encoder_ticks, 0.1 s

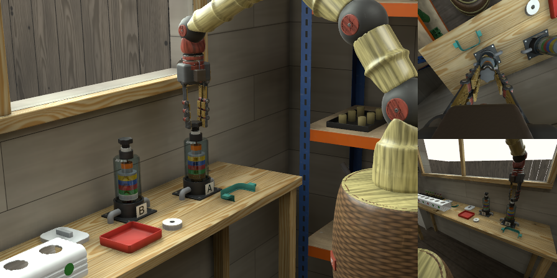R joints 45 36 15 65 0 63 -167, 543 -517 232, 0 0 -100, 85 53 0, 37. Torso joints 245. Base. Camera 465 1496 695, 2 -97 -25, -100 -1 -2
2563,2462,2222,2787,2046,2766,149,37,245,0,0,2048

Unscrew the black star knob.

2563,2462,2222,2787,2046,2767,149,49,245,0,0,2048
